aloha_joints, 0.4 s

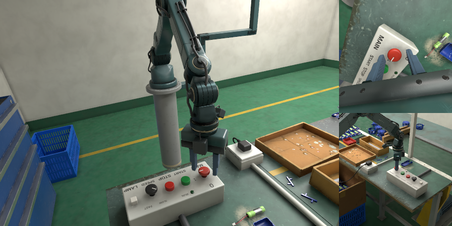R joints 7 52 83 0 45 37, 545 -73 96, 0 -1 -100, 71 70 0, 48. Camera 941 -285 490, -86 27 -44, 35 93 -9
[0.130, 0.904, 1.446, 0.007, 0.791, 0.653, 0.43]

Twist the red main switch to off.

[0.132, 0.928, 1.445, 0.007, 0.765, 0.651, 0.43]
